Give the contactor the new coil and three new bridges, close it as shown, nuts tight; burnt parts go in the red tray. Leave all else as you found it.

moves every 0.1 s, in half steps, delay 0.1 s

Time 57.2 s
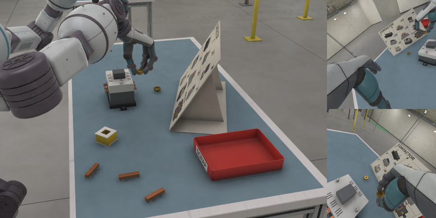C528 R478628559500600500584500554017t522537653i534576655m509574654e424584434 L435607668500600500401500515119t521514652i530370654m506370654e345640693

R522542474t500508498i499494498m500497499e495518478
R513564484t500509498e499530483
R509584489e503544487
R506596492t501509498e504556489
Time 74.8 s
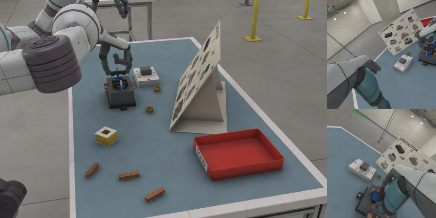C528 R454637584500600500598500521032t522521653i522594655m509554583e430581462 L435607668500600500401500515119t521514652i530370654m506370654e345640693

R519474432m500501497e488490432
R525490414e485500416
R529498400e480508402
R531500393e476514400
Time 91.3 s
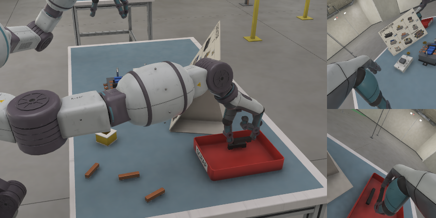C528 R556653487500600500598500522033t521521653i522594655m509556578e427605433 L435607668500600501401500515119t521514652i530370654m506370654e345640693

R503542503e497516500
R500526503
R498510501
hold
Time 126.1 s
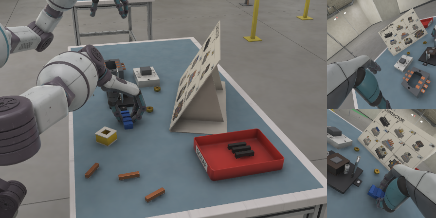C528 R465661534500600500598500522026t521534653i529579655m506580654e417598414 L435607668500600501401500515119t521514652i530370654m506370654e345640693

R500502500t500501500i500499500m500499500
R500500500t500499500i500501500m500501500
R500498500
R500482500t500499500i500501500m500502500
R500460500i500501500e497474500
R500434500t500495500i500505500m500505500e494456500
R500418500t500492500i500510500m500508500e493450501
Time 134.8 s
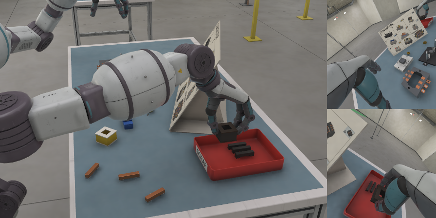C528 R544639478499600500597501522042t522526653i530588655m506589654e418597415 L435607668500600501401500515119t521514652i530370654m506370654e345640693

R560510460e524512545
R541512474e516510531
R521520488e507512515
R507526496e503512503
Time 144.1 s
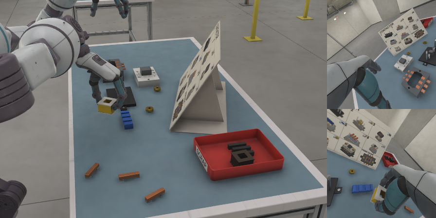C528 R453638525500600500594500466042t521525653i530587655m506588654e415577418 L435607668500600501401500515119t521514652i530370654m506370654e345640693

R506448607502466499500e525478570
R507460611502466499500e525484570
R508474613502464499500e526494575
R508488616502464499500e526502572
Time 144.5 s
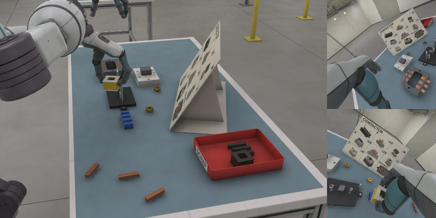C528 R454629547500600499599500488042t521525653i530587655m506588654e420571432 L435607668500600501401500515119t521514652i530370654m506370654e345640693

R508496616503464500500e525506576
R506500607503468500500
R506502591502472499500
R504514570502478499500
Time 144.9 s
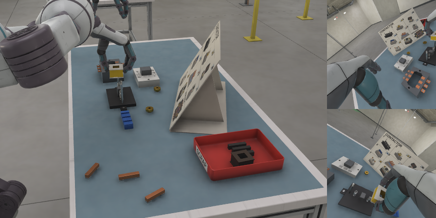C528 R455628569499600499599501512042t521525653i530587655m506588654e425572448 L435607668500600501401500515119t521514652i530370654m506370654e345640693

R503532550502484499500e513524528
R502550527503490500500e510526515
R502558512
R501558502
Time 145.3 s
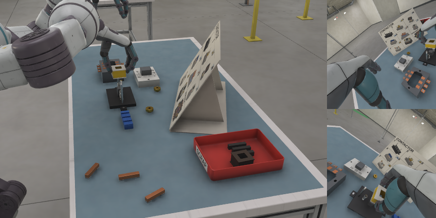C528 R456635578500600499597501523042t521525653i530587655m506588654e428576456 L435607668500600501401500515119t521514652i530370654m506370654e345640693

R500552500
R500536500
hold
R500502500
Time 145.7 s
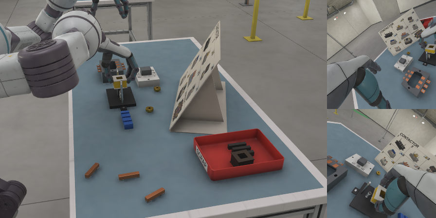C528 R456645579499600500597501522042t521525653i530587655m506588654e430582456 L435607668500600501401500515119t521514652i530370654m506370654e345640693

hold
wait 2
R500500500499502498500
R502502499499506498500
R500508500
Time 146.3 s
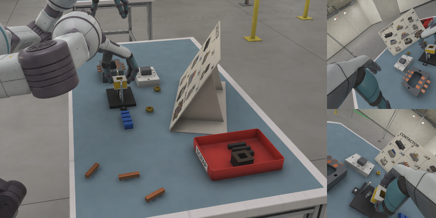C528 R456645579500600500598500522042t521525653i530587655m506588654e430583456 L435607668500600501401500515119t521514652i530370654m506370654e345640693

R500516500
R500524500e503510503
R500530500e501508502
R500532500
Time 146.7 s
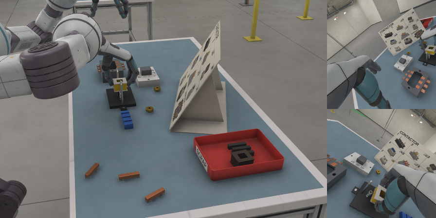C528 R456648578500600499598500520042t521525653i530587655m506588654e430584457 L435607668500600501401500515119t521514652i530370654m506370654e345640693

R500530500
R500524500
R500518500
hold
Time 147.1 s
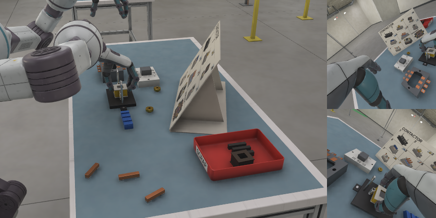C528 R456654578500600499598500520042t521525653i530587655m506588654e431587458 L435607668500600501401500515119t521514652i530370654m506370654e345640693

R500504500
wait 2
Rt501509499i499493499m500497500
R500502500t499500500i500499500m500499500
Rt500499500i500501500m500501500
R500498500
R500480500t501500500i500501500m500501500
R500456500t500499500i500501500m500502500e496474498
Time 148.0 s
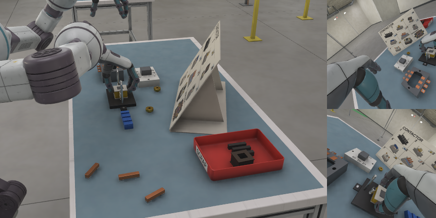C528 R456655578500600499598500520045t521523653i530588655m506589654e431588458 L435607668500600501401500515119t521514652i530370654m506370654e345640693

R500430500t500496500i500505500m500505500e490458498 Le500498500
R498414501t500493499i500511499m500509499e489450499
R497414503500498500500t500491500i500512500m500511500e489454499
R498426507499494498500t500490500i500512500m500511500e490460501
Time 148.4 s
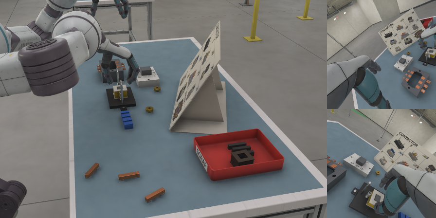C528 R456643579500600499598500520054t521519653i530594655m506595654e429581457 L435607668500600501401500515119t521514652i530370654m506370654e345640693

R495446519496484495500t500490500i500510500m500510500
R489466533495474494500t500489500i500510500m500511500
R483486543494466492500t500489500i500510500m500511500
R483494545495464491500t500489500i500511500m500511500
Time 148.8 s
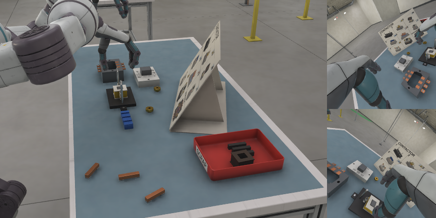C528 R455631582503600498595498530081t521507653i530608655m506608654e428574459 L435607668500600501401500515119t521514652i530370654m506370654e344640693

R484500547495462491500t500489500i500511500m500511500
R482500547495462491500t500489499i500511499m500511500e501498517
R482500547494460490500t500489498i500510498m500511500
R482500547495460488500t500490496i500510497m500511498
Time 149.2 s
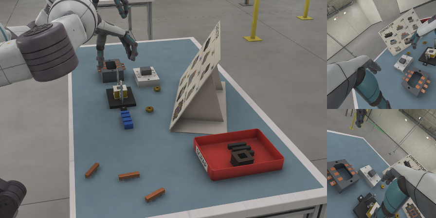C528 R452631591510599495584494554110t521492653i530623655m505622654e429574464 L435607668500600501401500515119t521514652i530370654m506370654e345640693

R482502547497462490500t500488495i500511496m500511496
R482502547495462491500t500488494i499511495m500511495
R483500545495462491500t500489493i499511493m500511493e502504524
R484500547495462491500t502489493i500511492m500511492e501500523
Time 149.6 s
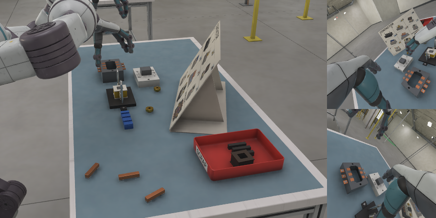C528 R448631601519598494566491575119t521479648i530636650m505636651e429575468 L435607668500600501401500515119t521514652i530370654m506370654e345640693

R482500547495462491500t500493495i500508494
R482500547495462491500
R483500545495462491500
R483500545495460491500
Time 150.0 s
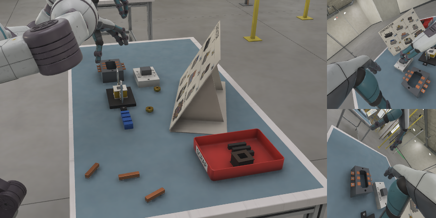C528 R445630611527596496543492590119t522469641i530647643m505647643e429576474 L435607668500600501401500515119t521514652i530370654m506370654e345640693

R483500545494462490500e501504526
R483502545494462490500e500504531
R483504545495462491500e500506531
R483508545495462491500
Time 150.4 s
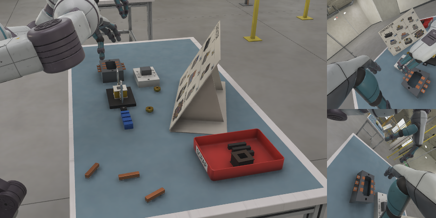C528 R442630620534594500516494599119t521468641i530647642m505647643e429577480 L435607668500600501401500515119t521514652i530370654m506370654e345640693

R485520544495462491500
R483530543495462491500
R488536536496468493500
R491536526498478494500
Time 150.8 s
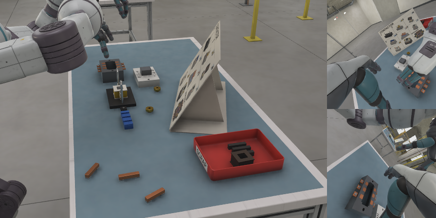C528 R439634629539592506489498599119t521468641i530647642m505647643e430581487 L435607668500600501401500515119t521514652i530370654m506370654e345640693

R494536515497488497500
R497534505
R498524501500498500500
R500510500
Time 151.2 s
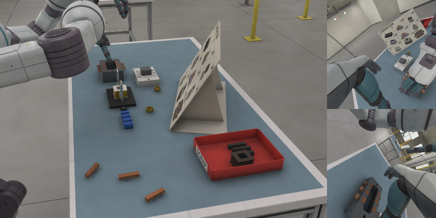C528 R438641633541591509478501597119t521468641i530647642m505647643e431586490 L435607668500600501401500515119t521514652i530370654m506370654e345640693

hold
hold
hold
R500518500e500500500
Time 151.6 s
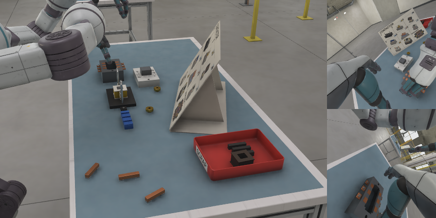C528 R438642633541591509477500597119t521468641i530647642m505647643e431587490 L435607668500600501401500515119t521514652i530370654m506370654e345640693

R502536499
R502552499
R502556499
R502552499e507552499
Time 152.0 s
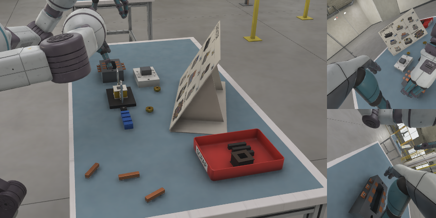C528 R438650633541591509477500597119t521468641i530647642m505647643e431589490 L435607668500600501401500515119t521514652i530370654m506370654e345640693

R502542499e507564496
R502524499e505548496
R500508500
hold
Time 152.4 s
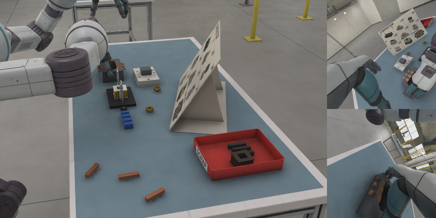C528 R438657633541591509477500597119t521468641i530647642m505647643e432600490 L436607668500600500401500515119t521514652i530370654m506370654e345640693

hold
hold
Rt500504502i500496503m500497502
Rt500505503i500494504m500496504
R500500500i500494504
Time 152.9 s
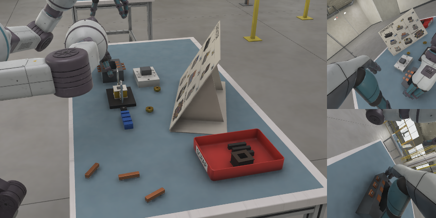C528 R438657633541591509477500597119t521469641i530646643m505647643e432600490 L435607668500600501401500515119t521514652i530370654m506370654e345640693

Rt500503502i500494504m500496504
Ri500495503m500495503
Rt500502501i500500499m500494503
Rt500503502i500501499m500494504
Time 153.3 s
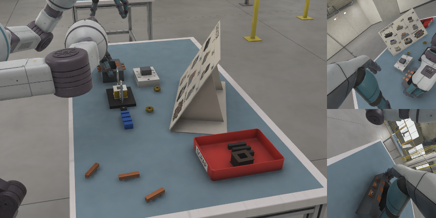C528 R438657633541591509477500597119t521474645i530640648m505641648e432600490 L435607668500600501401500515119t521514652i530370654m506370654e344640693

Rt500503502m500495503
Rt500503502m500495503
Rt501499499i500499500m500498500
Rt501510503i500492503m500495501
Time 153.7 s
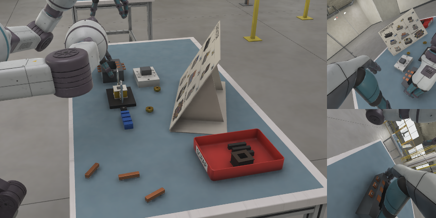C528 R438657633541591509477500597119t521477646i530641646m505636652e432600490 L435607668500600501401500515119t521514652i530370654m506370654e345640693

Rt501522505i500485505m500491501
Rt500531507i500481506m500487502
hold
R500496500t500529506i500482505m500486502
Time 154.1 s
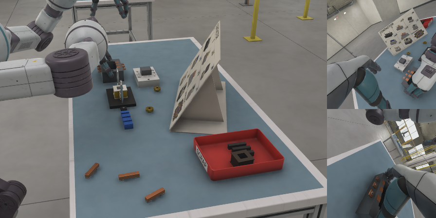C528 R438657633541591509477500597119t521480647i530637648m505635652e432600490 L435607668500600501401500515119t521514652i530370654m506370654e345640693

R500486500
R500468500
R502448499
R502430490e498464488
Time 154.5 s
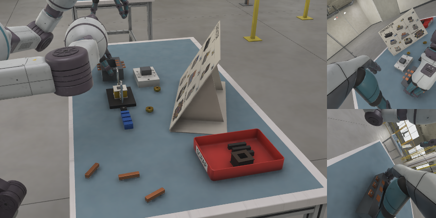C528 R438653633541591509477500597119t523481648i530637648m506635652e432599490 L436607668500600500401500515119t521514652i530370654m506370654e345640693

R505422478t498527505m500485502e498456476
R507418468e497452466
R510418463e493430461
R511424457e488420455
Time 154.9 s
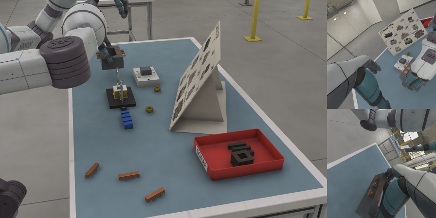C528 R439638628541591510477500597119t523481648i530637648m506636652e432591486 L435607668500600500401500515119t521514652i530370654m506370654e345640693

R514428449e488428448
R515444437t497527504e489446437
R519458426500502500500e492468428
R523472418e494486421
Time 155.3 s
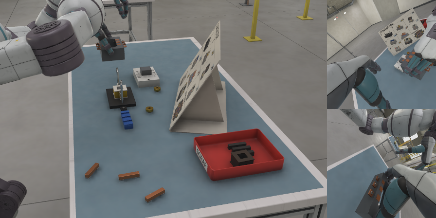C528 R442625617541591510477500597119t523482649i530637648m506636652e430577476 L435607668500600500401500515119t521514652i530370654m506370654e345640693

R525486414t496525504m501483502e496506414
R523492413e494510419
R523496413e492512418
R523494413e489512418
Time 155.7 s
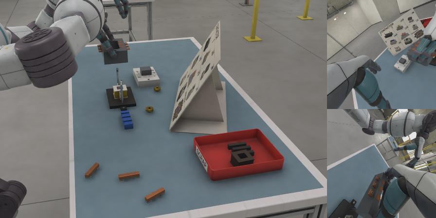C528 R447622600542590510478500597119t522482649i530638647m507637652e429577459 L435607668500600500401500515119t521514652i530370654m506370654e345640693

R523494413e486510421
R521494422e485508429
R517496436i500480506e488512445
R511504454e489508459
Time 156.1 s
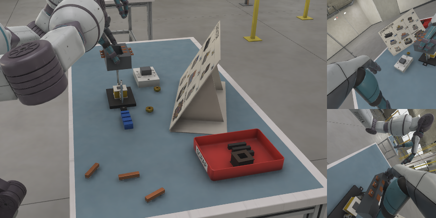C528 R452621583542590510478499597119t522482649i530638647m507637652e426579443 L435606668500600500401500515119t521514652i530370654m506370654e345640693

R510516468
R506524482
R502528490
R499524498
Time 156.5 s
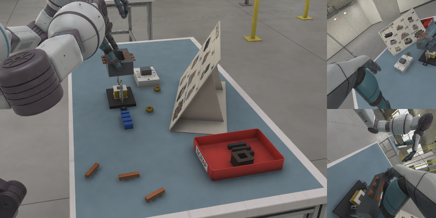C528 R454625577541591510478500597119t521482649i531638647m507637652e425582436 L435607668500600500401500515119t521514652i530370654m506370654e345640693

R498512501t497524503m499482502
hold
hold
hold
hold
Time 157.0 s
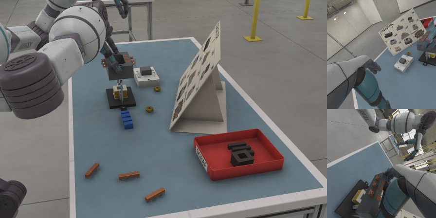C528 R453628577541591509478500598119t521483649i531638647m506637652e425584436 L435607668500600501401500515119t521514652i530370654m506370654e345640693

hold
Rt498523504i499479507
hold
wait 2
R499502498
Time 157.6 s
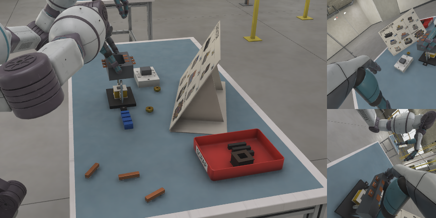C528 R453628577541591509478500598119t521482649i530638648m506636652e425584436 L435607668500600501401500515119t521514652i530370654m506370654e345640693

R499506496500502500500
R499510496
R499510498
R500510500
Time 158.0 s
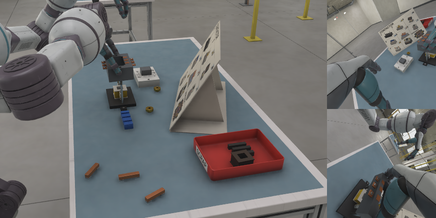C528 R453630577541591509479500598119t521481649i530638648m506636652e425584435 L435607668500600501401500515119t521514652i530370654m506370654e345640693

R500510500
hold
Rt498523504i499479506m500482503
hold
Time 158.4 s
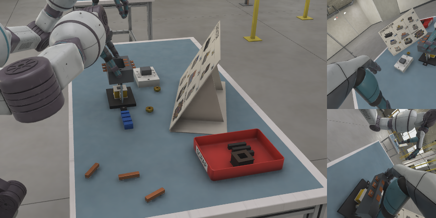C528 R453632577541591509479500598119t521481649i530638648m506636652e425586435 L435607668500600501401500515119t521514652i530370654m506370654e345640693

hold
R500516500e500500500
R500536500
R499552498
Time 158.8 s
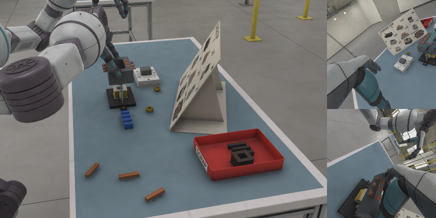C528 R453634577541591509479500598119t521481649i530638648m506636653e425586435 L435607668500600501401500515119t521514652i530370654m506370654e345640693

R500554500
R497556500
R497556500e503526497
R500546500e503520503
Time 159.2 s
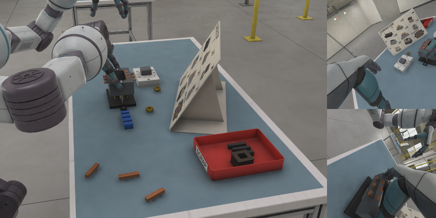C528 R453645577541591509479500598119t521481648i530637648m506636653e426592435 L435607668500600501401500515119t521514652i530370654m506370654e345640693

R500536500e502516499
R499528498
R499520498
R500508500
